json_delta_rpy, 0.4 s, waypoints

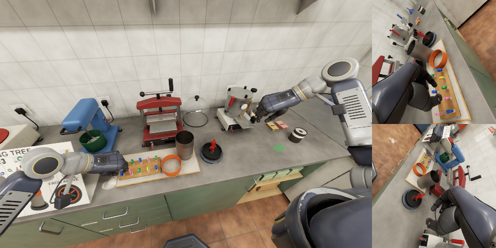R 439 -413 319, 24 -5 -97, 20 98 0, 9, tips 15 30 124, 16 63 125, 6 44 75, -10 40 66, -22 39 60. L 411 197 169, 23 5 -97, -19 98 0, 9, tips 15 -29 124, 15 -63 125, 6 -44 74, -10 -40 66, -22 -39 59. Base. Head -12 42. Camera 119 -18 655, 72 -15 -67, -20 -98 0

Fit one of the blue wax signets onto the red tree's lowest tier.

{"right": {"position": {"x": -1.5, "y": -0.3, "z": 0.5}, "rotation": {"roll": -0.1, "pitch": -0.1, "yaw": 0.0}, "grip": 0.10, "thumb": {"thumb_x": 0.2, "thumb_y": 0.0, "thumb_z": 0.0}, "index": {"index_x": -0.3, "index_y": 0.5, "index_z": 0.0}, "middle": {"middle_x": -0.1, "middle_y": 0.0, "middle_z": -0.1}, "ring": {"ring_x": -0.1, "ring_y": 0.8, "ring_z": 0.7}, "little": {"little_x": 0.2, "little_y": 0.0, "little_z": 0.2}}, "left": {"position": {"x": -1.4, "y": 0.0, "z": 0.6}, "rotation": {"roll": -0.1, "pitch": -0.1, "yaw": 0.0}, "grip": 0.10, "thumb": {"thumb_x": 0.1, "thumb_y": -0.1, "thumb_z": 0.0}, "index": {"index_x": 0.0, "index_y": -1.5, "index_z": 0.1}, "middle": {"middle_x": -0.4, "middle_y": 0.1, "middle_z": 0.7}, "ring": {"ring_x": 0.0, "ring_y": 0.1, "ring_z": -0.1}, "little": {"little_x": 0.2, "little_y": -0.1, "little_z": 0.0}}, "base": {"forward": 48.8, "left": -19.3, "turn_left": -0.9}}
